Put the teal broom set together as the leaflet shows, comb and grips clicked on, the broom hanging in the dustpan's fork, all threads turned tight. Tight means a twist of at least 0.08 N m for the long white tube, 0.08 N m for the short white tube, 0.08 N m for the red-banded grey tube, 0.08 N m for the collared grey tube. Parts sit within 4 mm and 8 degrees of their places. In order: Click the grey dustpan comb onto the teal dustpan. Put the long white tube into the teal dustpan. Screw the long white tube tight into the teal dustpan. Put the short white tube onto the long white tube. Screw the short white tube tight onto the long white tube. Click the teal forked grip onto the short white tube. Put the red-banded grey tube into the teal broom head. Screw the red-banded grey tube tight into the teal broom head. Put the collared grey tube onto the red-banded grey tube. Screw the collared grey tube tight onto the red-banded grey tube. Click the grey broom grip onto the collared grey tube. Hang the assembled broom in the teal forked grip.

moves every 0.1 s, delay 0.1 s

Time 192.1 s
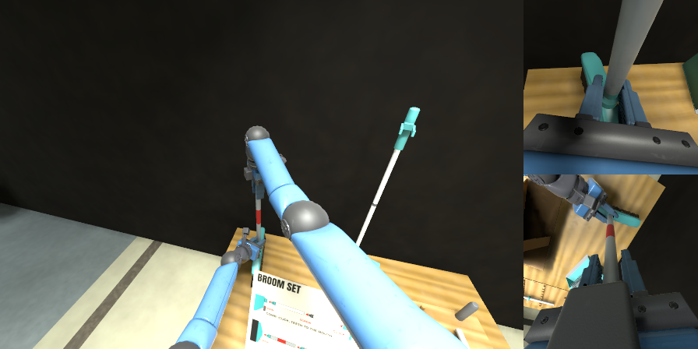C534 R496624399500600500443500582030e522581326 L498695403545547576586501449025e454649282 E500534

R500499500500442500500
R500499500500442500500
R500500500500447500470
R500500500500467500500
R500500500500489500500
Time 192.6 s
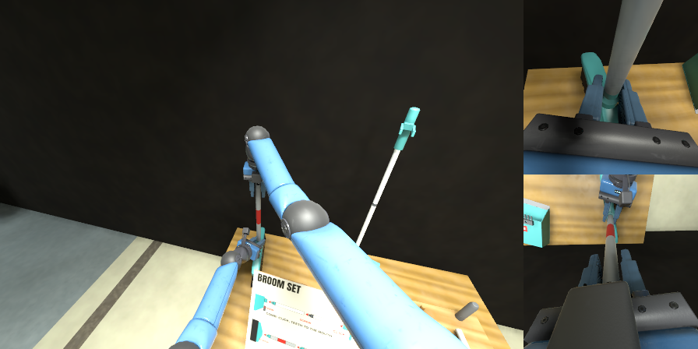C534 R496624399500600500400500494030e522581326 L498695403545547576586501449025e454649282 E500534

hold
hold
hold
hold
hold
R500499500500524500500
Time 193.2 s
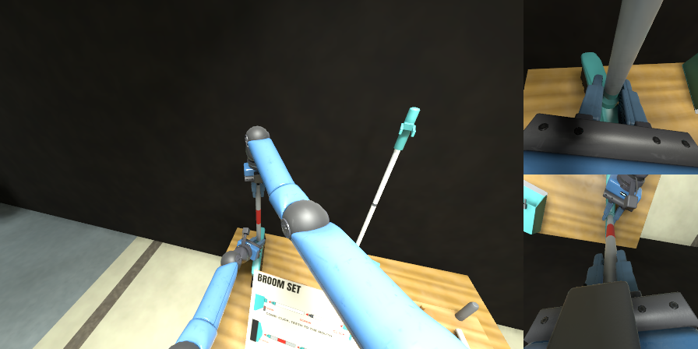C534 R496624399500600500401500490018e522581326 L498695403545547576586501449025e454649282 E500534

R500500500500549500500
R500500500500557500500
R500500500500558500500
R500500500500558500500
R500500500500558500500
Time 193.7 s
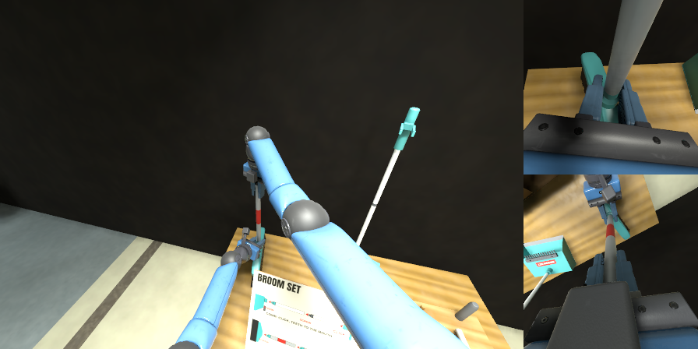C534 R496624399500600500432500573018e522581326 L498695403545547576586501449025e454649282 E500534

R500500500500558500500
R500500500500558500500
R500500500500558500500
R500500500500558500500
R500500500500558500500
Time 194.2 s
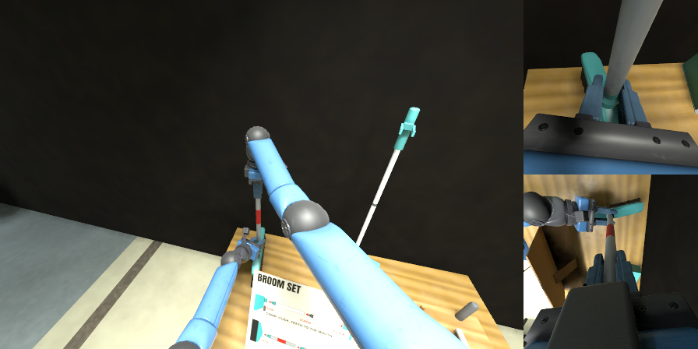C534 R496624399500600500536500593018e522581326 L498695403545547576586501449025e454649282 E500534

R500500500500558500500
R500500500500558500500
R500500500500558500500
R500500500500558500500
R500500500500558500500
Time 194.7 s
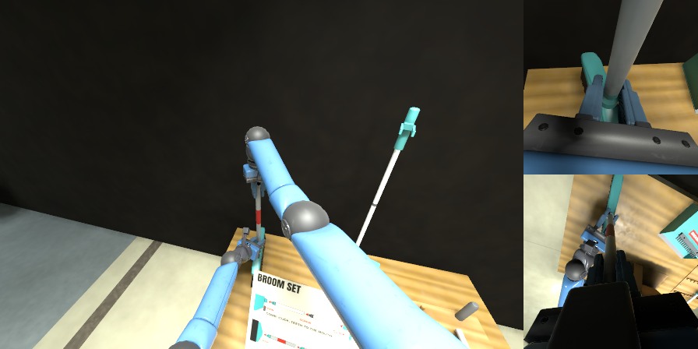C534 R496624399500600500598500520018e522581326 L498695403545547576586501449025e454649282 E500534

R500500500500558500500
R500500500500558500500
R500500500500558500500
R500500500500558500500
R500500500500558500500
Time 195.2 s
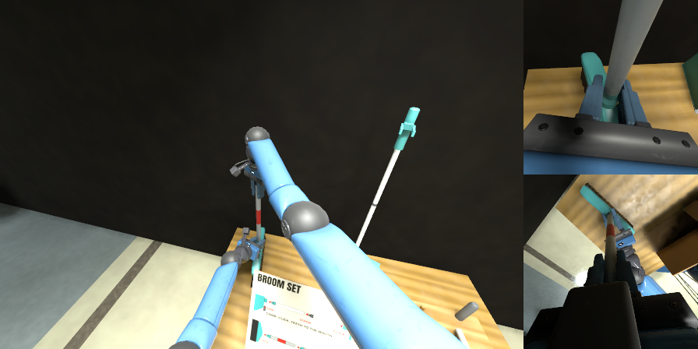C534 R496624399500600500561500421018e522581326 L498695403545547576586501449025e454649282 E500534

R500499500500558500500
R500499500500558500500
R500499500500557500500
R500499500500557500500
R500499500500554500512
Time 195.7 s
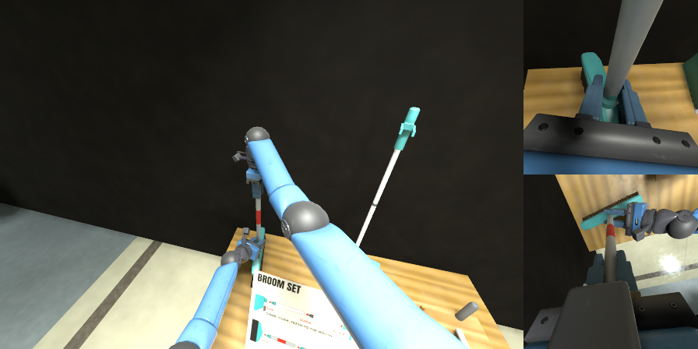C534 R496625399500600500446500416018e522581326 L498695403545547576586501449025e454649282 E500534

R500499500500534500500
hold
hold
R500500499500500500500
hold
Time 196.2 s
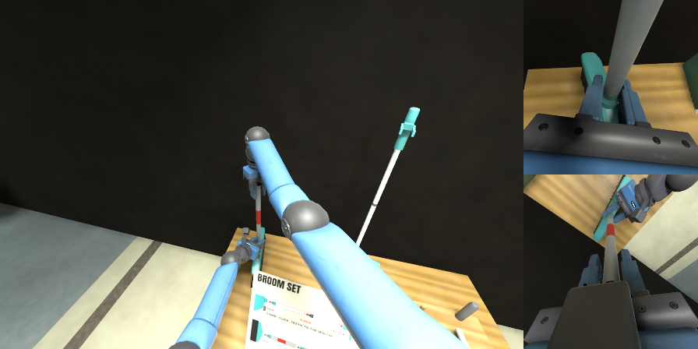C534 R496624400500600500417500444030e522581326 L498695403545547576586501449025e454649282 E500534

R500500500500496500500
R500500500500475500500
R500500500500453500500
R500500500500444500500
R500499500500443500500
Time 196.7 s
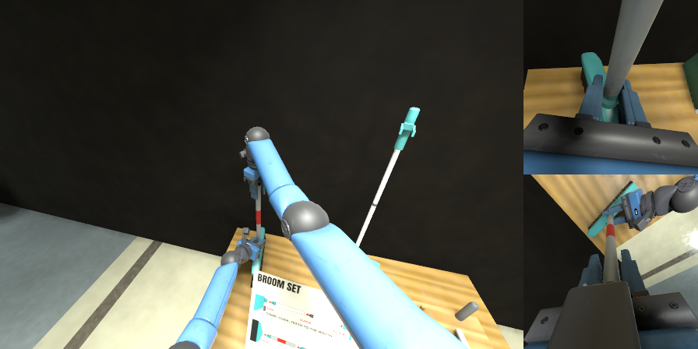C534 R496625399500600500452500412030e522581326 L498695403545547576586501449025e454649282 E500534

R500500499500442500500
R500500499500442500500
R500500500500442500500
R500499500500442500500
R500499500500442500500
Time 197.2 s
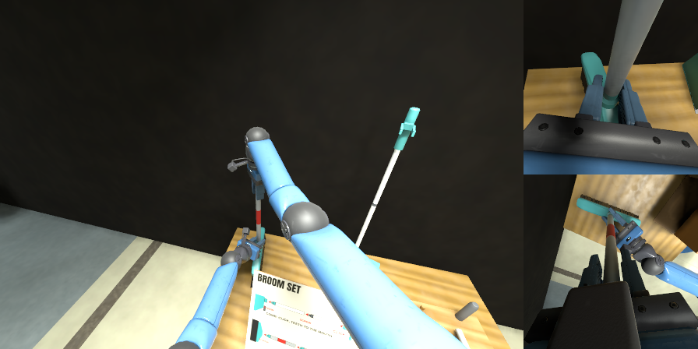C534 R496625399500600500558500419030e522582326 L498695403545547576586501449025e454649282 E500534

R500500500500442500500
R501500500500442500500
R501500500500442500500
R500500500500442500500
R500500500500442500500
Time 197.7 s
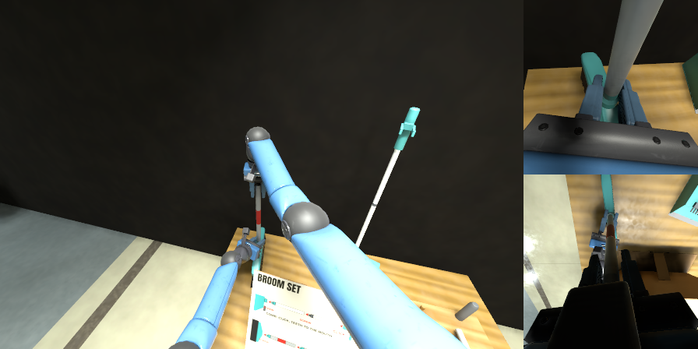C534 R496625399500600500599500516030e522582326 L498695403545547576586501449025e454649282 E500534

R500499499500442500500
R500499499500442500500
R500500500500443500500
R500500500500443500500
R500500500501442500500
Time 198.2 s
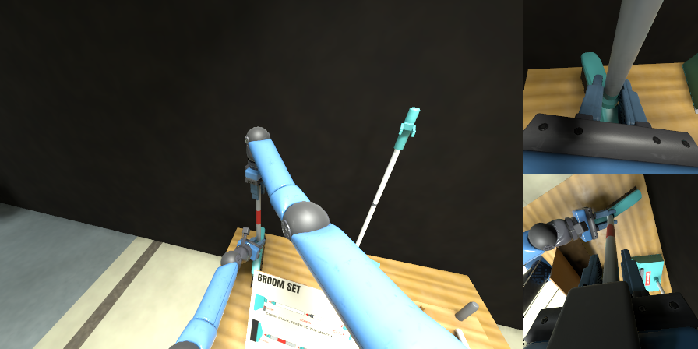C534 R496625399499600500529501596030e522581326 L498695403545547576586501449025e454649282 E500534

R500500500501442500500
R500500500500442499500
R500499500500442499500
R499499500500442500500
R500500500500442500500
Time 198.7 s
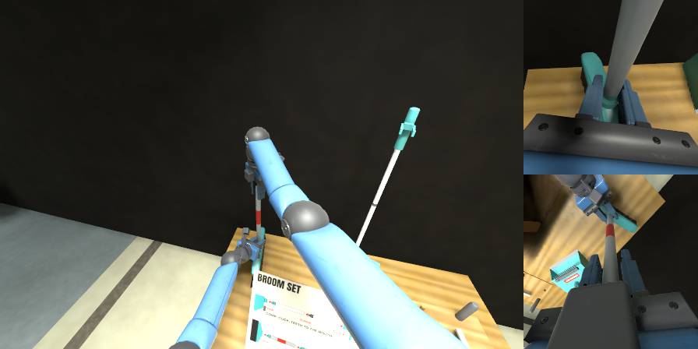C534 R496624399500600500427500568030e522581326 L498695403545547576586501449025e454649282 E500534

R500500500500442500500
R500500499500446500470
R500499499500467500500
R500500500500489500500
hold
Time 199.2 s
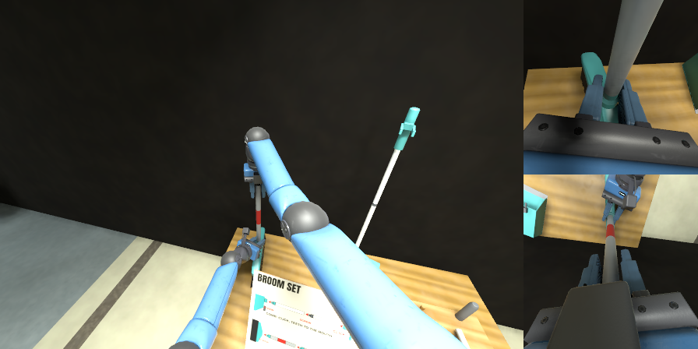C534 R496625399500600500401500490019e522581326 L498695403545547576586501449025e454649282 E500534

hold
hold
hold
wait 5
R500501501500524500500
R500501501500549500500
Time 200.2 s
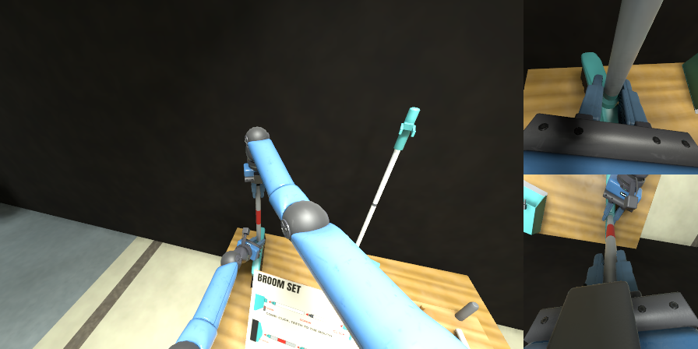C534 R496625399500600500400500505018e522581326 L498695403545547576586501449025e454649282 E500534

R501501500500557500500
R501501500500558500500
R500501500500558500500
R500501500500558500500
R500501500500558500500
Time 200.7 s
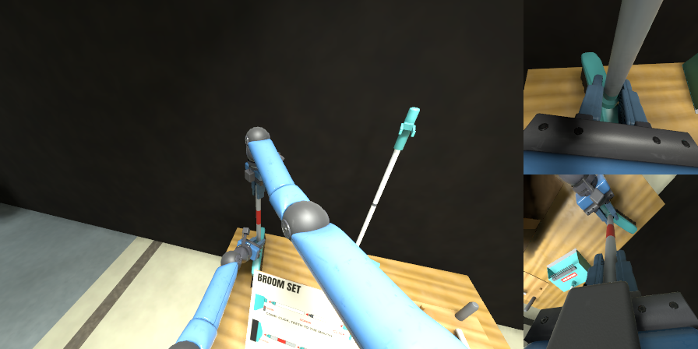C534 R496625399500600500450500587018e522581326 L498695403545547576586501449025e454649282 E500534

R500501500500558500500
R500501501500558500500
R500501501500558500500
R500501500500558500500
R500501500500558500500
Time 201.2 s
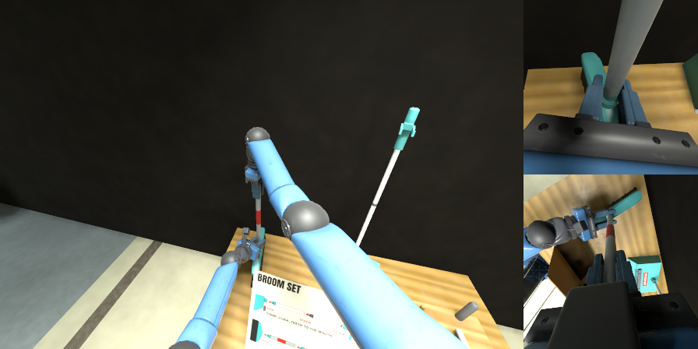C534 R496625400500600500556500583018e522581326 L498695403545547576586501449025e454649282 E500534

R500501500500558500500
R500501500500558500500
R500501500500558500500
R500501500500558500500
R500501500500558500500
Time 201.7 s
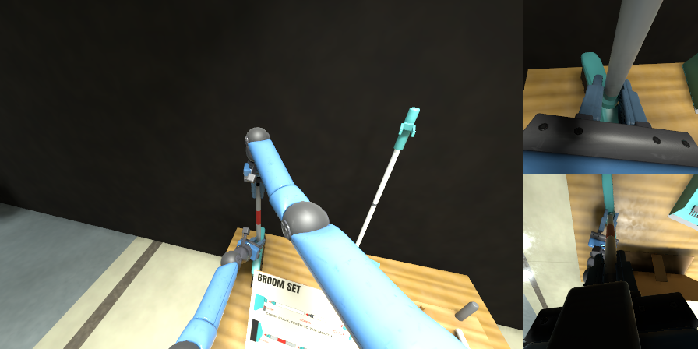C534 R496625399500600500599500486018e522582326 L498695403545547576586501449025e454649282 E500534

R500501500500558500500
R500501500500558500500
R500501500500558500500
R500501500500558500500
R500501500500558500500
